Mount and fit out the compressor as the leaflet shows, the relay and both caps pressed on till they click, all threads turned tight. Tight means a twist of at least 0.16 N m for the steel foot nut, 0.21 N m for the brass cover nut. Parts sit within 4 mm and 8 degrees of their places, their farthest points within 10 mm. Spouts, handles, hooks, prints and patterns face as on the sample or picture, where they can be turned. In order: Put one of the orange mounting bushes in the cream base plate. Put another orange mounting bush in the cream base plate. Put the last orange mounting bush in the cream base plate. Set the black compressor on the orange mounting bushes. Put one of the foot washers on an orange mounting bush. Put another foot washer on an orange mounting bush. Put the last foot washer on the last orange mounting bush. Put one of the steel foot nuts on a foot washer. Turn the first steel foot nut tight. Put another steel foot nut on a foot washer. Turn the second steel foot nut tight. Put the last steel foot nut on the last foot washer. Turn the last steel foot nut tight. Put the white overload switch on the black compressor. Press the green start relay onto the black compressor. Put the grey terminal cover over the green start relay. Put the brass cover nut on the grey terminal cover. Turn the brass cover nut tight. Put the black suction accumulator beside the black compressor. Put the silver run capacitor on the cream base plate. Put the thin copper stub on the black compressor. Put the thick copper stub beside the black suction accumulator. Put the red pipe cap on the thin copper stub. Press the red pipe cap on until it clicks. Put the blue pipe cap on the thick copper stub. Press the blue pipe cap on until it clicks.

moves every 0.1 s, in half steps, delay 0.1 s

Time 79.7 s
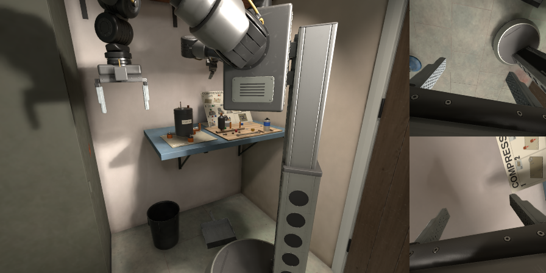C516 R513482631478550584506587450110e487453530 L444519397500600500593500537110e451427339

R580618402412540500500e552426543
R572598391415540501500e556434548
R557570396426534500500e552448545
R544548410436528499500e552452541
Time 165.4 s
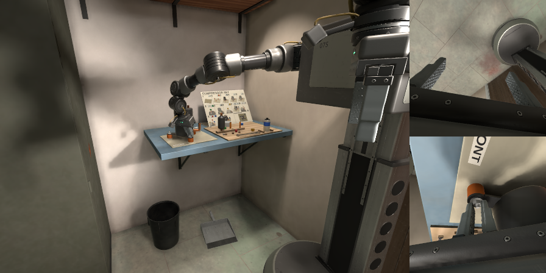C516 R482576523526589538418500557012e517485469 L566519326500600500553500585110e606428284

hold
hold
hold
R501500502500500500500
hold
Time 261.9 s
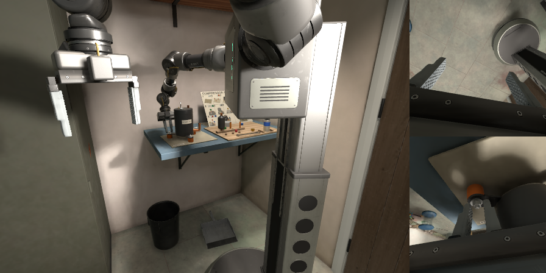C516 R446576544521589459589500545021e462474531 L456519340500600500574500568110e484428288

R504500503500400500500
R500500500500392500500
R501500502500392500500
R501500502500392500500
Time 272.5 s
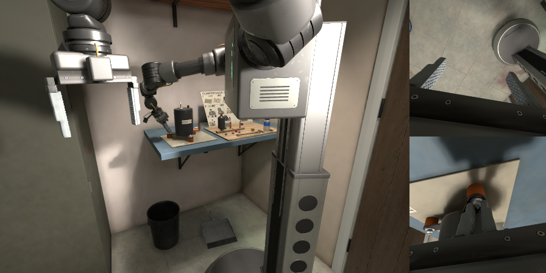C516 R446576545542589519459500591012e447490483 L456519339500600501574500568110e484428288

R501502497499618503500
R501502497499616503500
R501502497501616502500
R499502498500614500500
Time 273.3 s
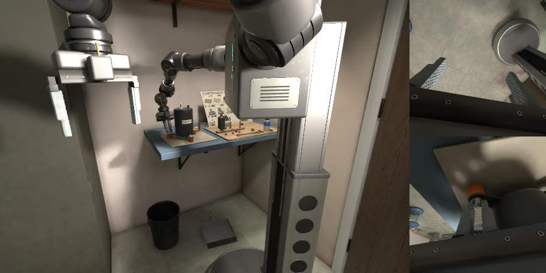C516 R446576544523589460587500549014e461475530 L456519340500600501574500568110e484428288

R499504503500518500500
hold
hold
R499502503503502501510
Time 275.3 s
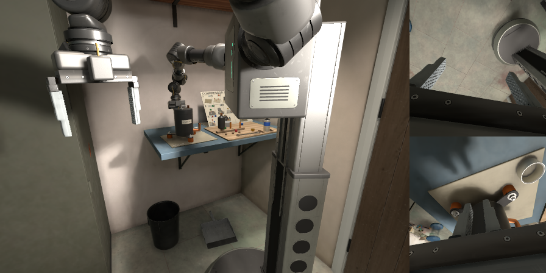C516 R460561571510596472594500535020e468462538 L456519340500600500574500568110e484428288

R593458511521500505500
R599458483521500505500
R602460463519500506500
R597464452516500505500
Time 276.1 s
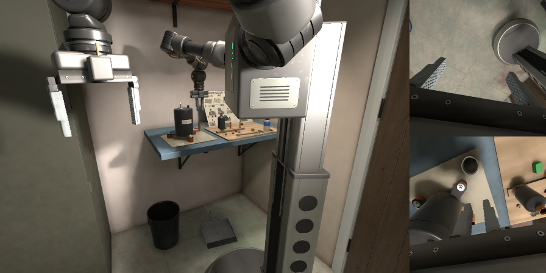C516 R497546566501600497594500534020e462451525 L456519339500600500574500568110e484428288

R524492485
R512496492502500499500
hold
hold
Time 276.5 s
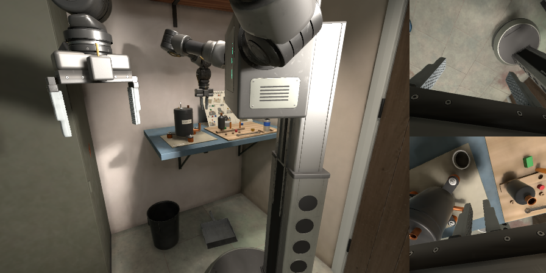C516 R503544563500600500594500534020e462449525 L456519340500600500574500568110e484428288

hold
B497500495
B488500481
R504500503 B475501463
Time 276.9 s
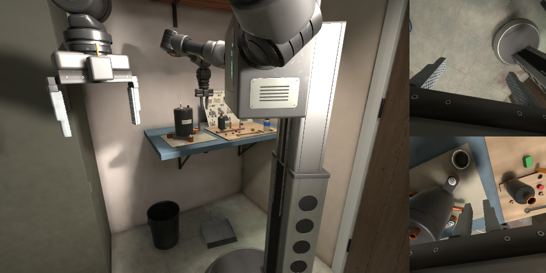C516 R503544563500600500594500534020e463450525 L456519340500600500574500568110e484428288

R511500503 L507496505 B466502449
B462502445
R510500502 B465501450
B473501462
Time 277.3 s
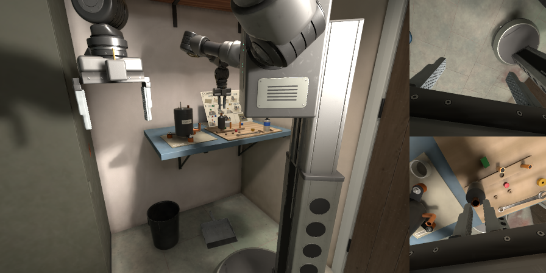C516 R537544568500600500598500521020e492450536 L460519354500600500582500557110e480428299

B486500479
R487498496 L488506495
R486500498 L489504497
hold
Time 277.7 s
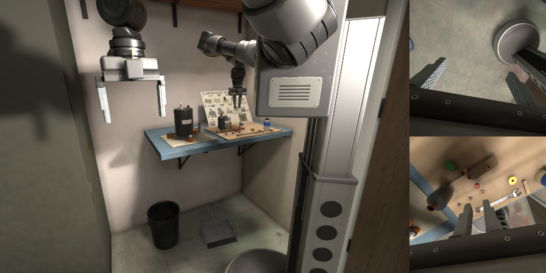C516 R556544568500600500599500514020e508449540 L464519360500600500586500551110e479428304

hold
hold
hold
hold
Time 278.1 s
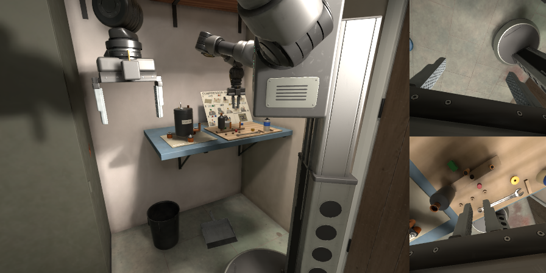C516 R555544569500600500599500514020e507450539 L463519360500600500586500551110e479428304

hold
hold
hold
R513506504500500500510
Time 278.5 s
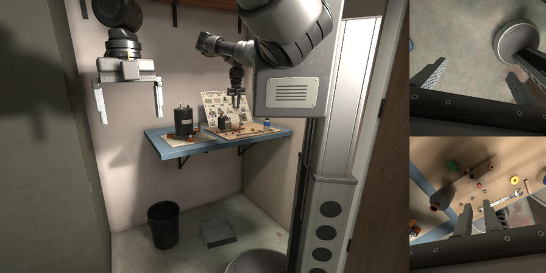C516 R555544568500600500599500514020e507450539 L462519360500600500586500551110e479428304

R525512510
R549526520
R571538529500498500500
R593550537
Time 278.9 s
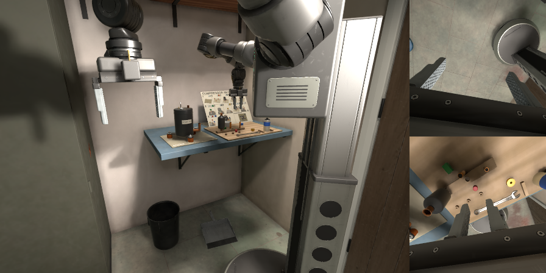C516 R560547570500600500599500514030e511452544 L462519360500600501586500551110e479428304

R605554543500498500500
R610556543
R611556542500498500500
R609554541
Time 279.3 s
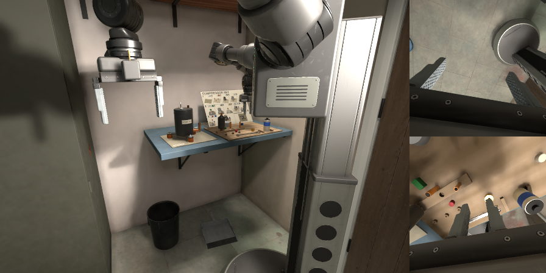C516 R580557579500600500599500515030e528461560 L463519360500600501586500551110e479428304

R609554541502498499500
R602552540
R596550538501498502500
R579542531
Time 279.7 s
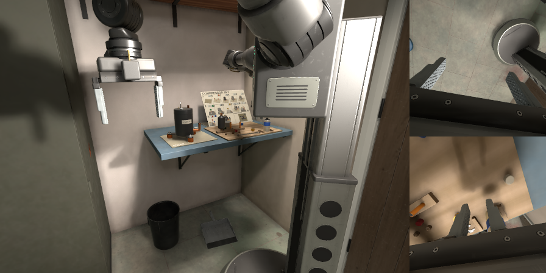C516 R599567586500600500599500517030e551470570 L463519360500600501586500551110e479428304

R564532523502498499500
R542520516
R525512510
R512504505
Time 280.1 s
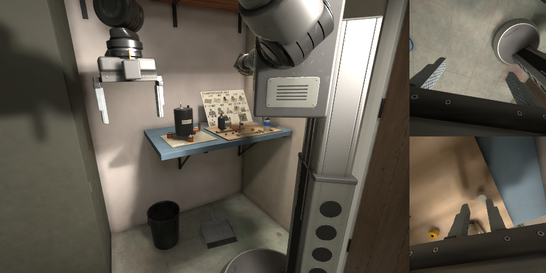C516 R615576592500600500598500518030e567475573 L463519360500600500586500551110e479428304

hold
hold
hold
R498506501
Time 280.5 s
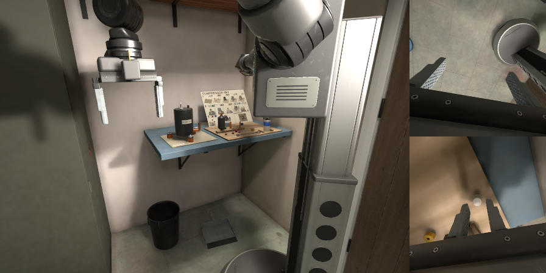C516 R617576593500600500598500518030e568475573 L463519360500600500586500551110e479428304

R498514501
R498524501
R500528500
R500524500
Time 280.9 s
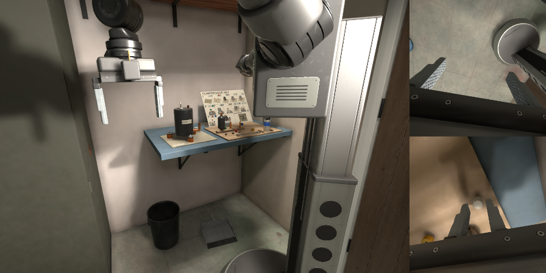C516 R616579593500600500598500518030e569476573 L463519360500600500586500551110e479428304

R500514500
R500506500
hold
hold
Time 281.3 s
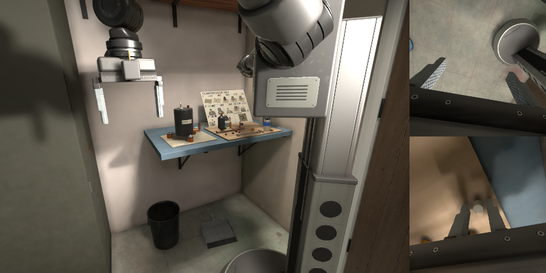C516 R616583593500600500598500518030e571477573 L463519360500600500586500551110e479428304

R500500500500500500497
hold
R500500500500500500497
hold
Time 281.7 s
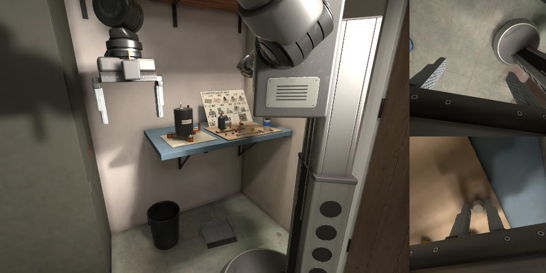C516 R616583593500600500598500518027e571477573 L463519360500600500586500551110e479428304

R499498498500500500497
hold
R500500500500500500497
hold
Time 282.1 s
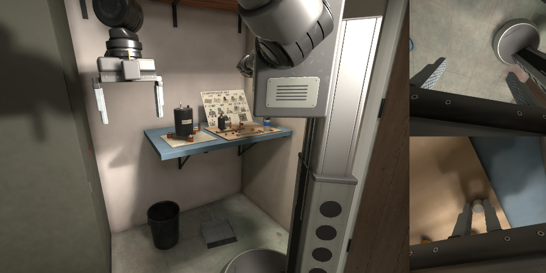C516 R616583593500600500598500518019e571477573 L463519360500600500586500551110e479428304

R500500500500500500497
hold
R500500500500500500497
hold
R502500499500500500497
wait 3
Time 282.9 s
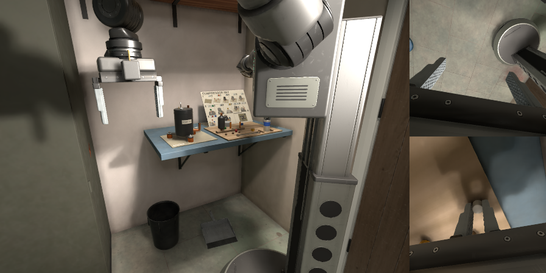C516 R616583593500600500598500518017e571477573 L463519360500600500586500551110e479428304

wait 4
R500488500
R497472499
R488448495
R474434489
R450434481
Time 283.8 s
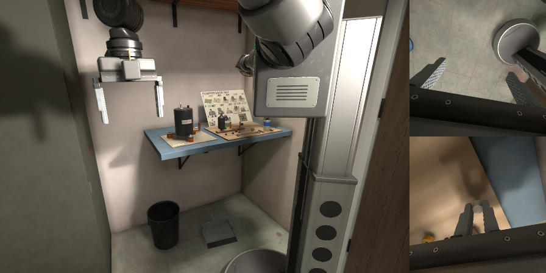C516 R616577593500600500598500518017e568475573 L463519360500600500586500551110e479428304

R427446472
R404456466
R389462460
R383462457
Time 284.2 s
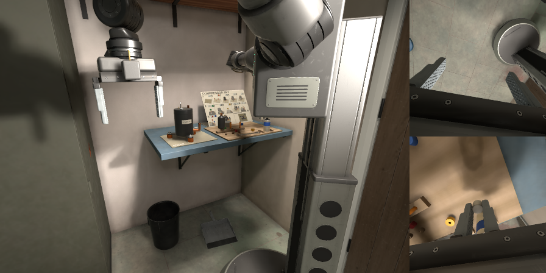C516 R602566588500600501598500518017e551470570 L463519360500600500586500551110e479428304

R383464457
R385464456
R385464456
R386464458
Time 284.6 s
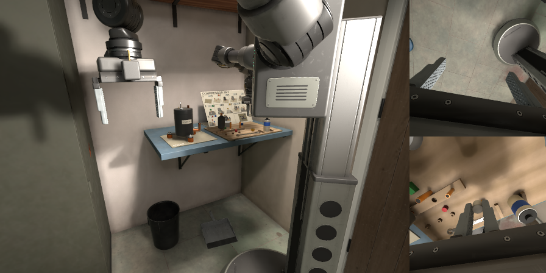C516 R581559580500600501598500518017e527463559 L463519360500600500586500551110e479428304

R386464458
R386464458
R383464457
R385464456
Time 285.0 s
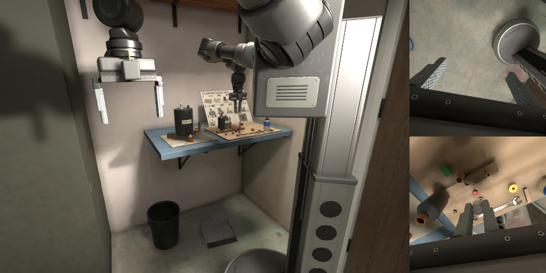C516 R555551570500600501598500518017e508456542 L463519360500600500586500551110e479428304

R385464456
R386464458
R384464458
R383464457e467468396
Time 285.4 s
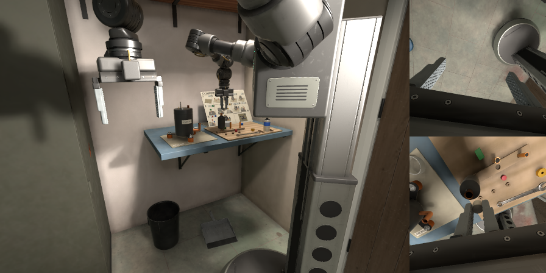C516 R532544561500600500598500518017e494450520 L463519360500600500586500551110e479428304

R386466458
R386464458
R386464458
R384464458
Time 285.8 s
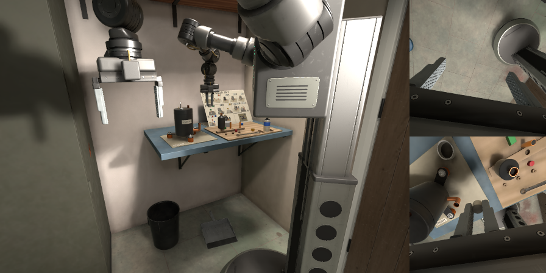C516 R508536553501600500598499518017e488444499 L463519360500600500586500551110e479428304

R386464458e508458442
R391466459e513456455
R400468464e509470466
R416482469
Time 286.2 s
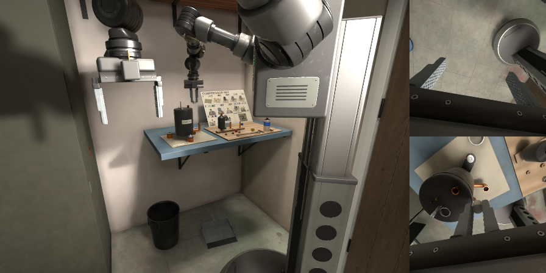C516 R485529544501600500598499518017e489437486 L462519360500600500586500551110e479428304

R434498476
R453520484
R470536491
R487538496
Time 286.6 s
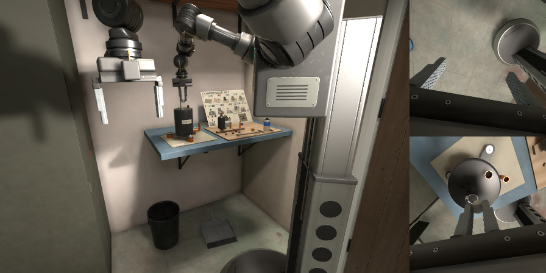C516 R471528538501600500598499518017e488438483 L463519360500600500586500551110e479428304

R497528499
R500514500
hold
hold
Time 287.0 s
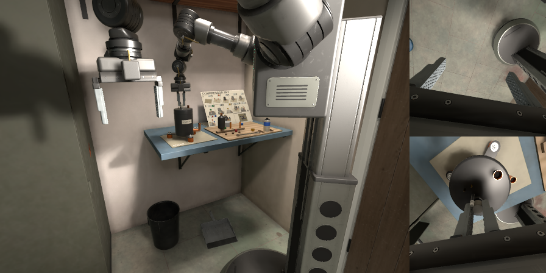C516 R469534538500600500598500518017e486442483 L463519360500600500586500551110e479428304

hold
R501502502
R501506502
R500510500
R500510500
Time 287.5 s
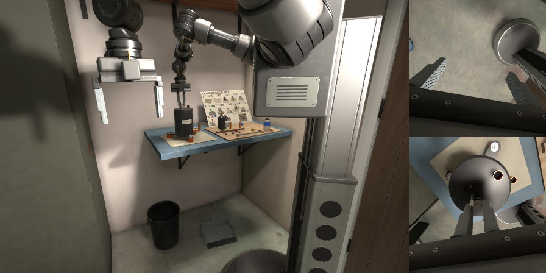C516 R469535538500600500598500518017e486442483 L463519360500600500586500551110e479428304

R500510500
R500508500
hold
R501506502
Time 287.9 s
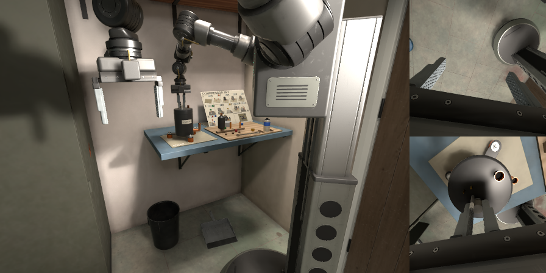C516 R469536538500600500598500518017e486443483 L463519360500600501586500551110e479428304

hold
hold
R500500500500500500508
hold
hold
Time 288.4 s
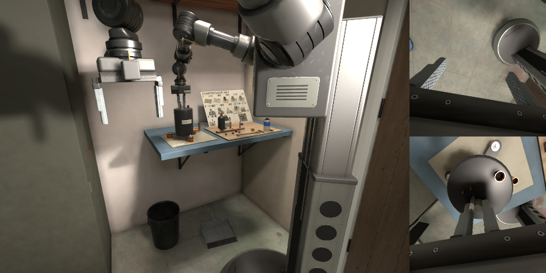C516 R469537538500600500598500518017e486444483 L463519360500600501586500551110e479428304

hold
hold
hold
R502488499
R503472501
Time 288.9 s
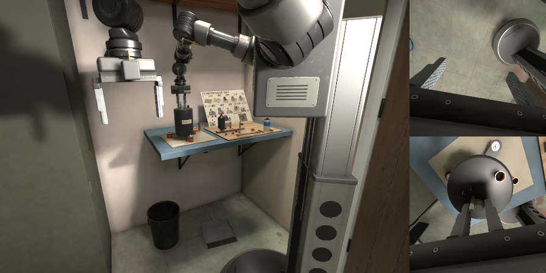C516 R469537538500600500598500518025e486444483 L463519360500600500586500551110e479428304

R505450504500502500500
R511436508500506500513
R523440515500512500500
R539456523500518500500
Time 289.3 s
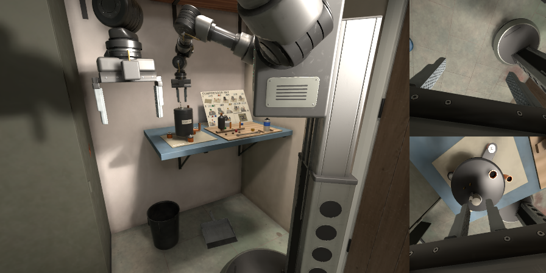C516 R470527539500600500599500515037e488438483 L463519360500600500586500551110e479428304

R557484536500528500500
R570510549500536500500
R587530559500542500500
R595540566500546500500e509508570
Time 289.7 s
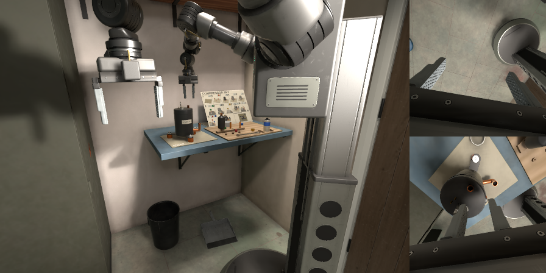C516 R482525547500600500600500494038e490434487 L463519360500600501586500551110e479428304

R596544565500548500500
R598544564500548500500
R601544565500548500500
R598544564500548500500
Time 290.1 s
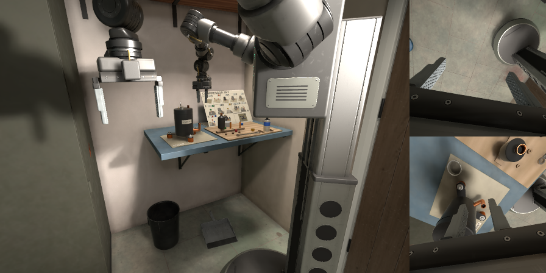C516 R502533560499600500592501462038e492436503 L463519360500600501586500551110e479428304

R599544566499548498500
R596544565499548498500
R596546563500548500500
R592552561502546499500
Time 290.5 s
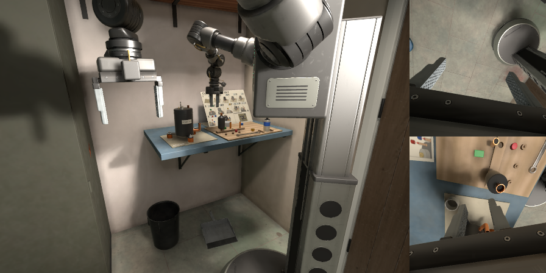C516 R519541572500600499577500436038e498442522 L463519360500600501586500551110e479428304

R576564551502536499500
R555576537500528500500
R534590523500518500500
R517596511502510499500
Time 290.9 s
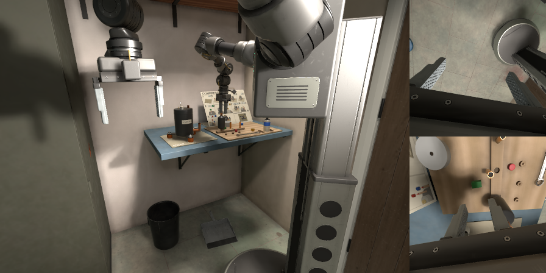C516 R536557583500600499555499417038e507451539 L463519360500600501586500551110e479428304

R506588504
R502570499
R499546498
R501528497
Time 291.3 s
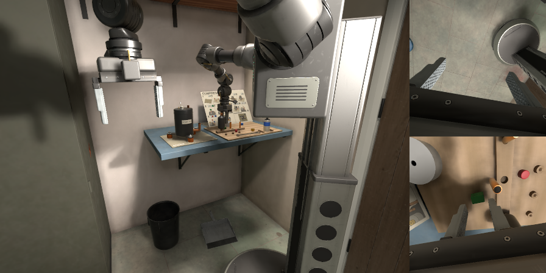C516 R537573584500600500553500415038e508465545 L463519360500600500586500551110e479428304

R500512500
hold
hold
hold
R500506500500502500500
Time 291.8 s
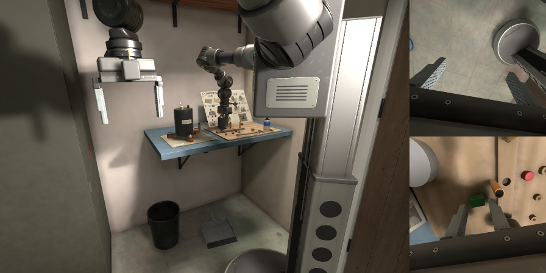C516 R537576584500600500553500415038e508468545 L463519360500600500586500551110e479428304

R500516500500504500500
R500528500500504500500
R500534500
R500528500
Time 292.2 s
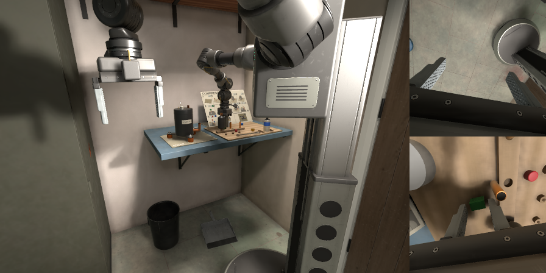C516 R537579584500600500552500414038e508470546 L463519360500600500586500551110e479428304

R500518500
R500508500
hold
hold
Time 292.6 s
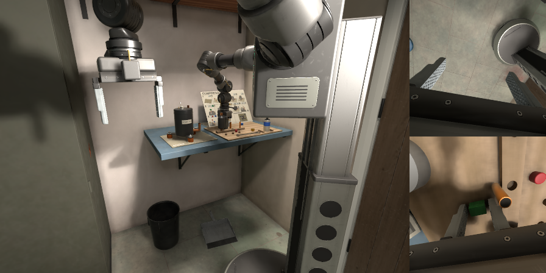C516 R537583584500600500551500414038e509474546 L463519360500600500586500551110e479428304

R500500500500500500461
hold
hold
hold
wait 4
